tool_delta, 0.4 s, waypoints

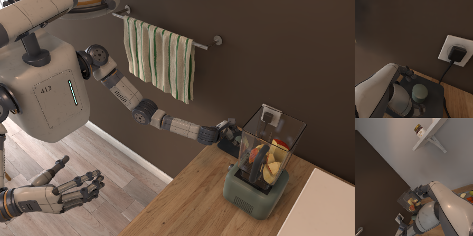R -224 502 390, 58 6 81, 81 -20 -56, 96, tips 15 -12 123, 21 106 124, 4 106 125, -13 107 122, -28 104 102. L 251 841 813, 70 71 3, 2 3 -100, 66, tips 15 -8 124, 24 -88 125, 6 -90 125, -10 -40 67, -22 -39 59. Camera 1814, 0 67 74, 100 0 0

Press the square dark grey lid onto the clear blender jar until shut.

R500500500 L495502524500500500471t500487500i500512500m500517500r500501500l500500500
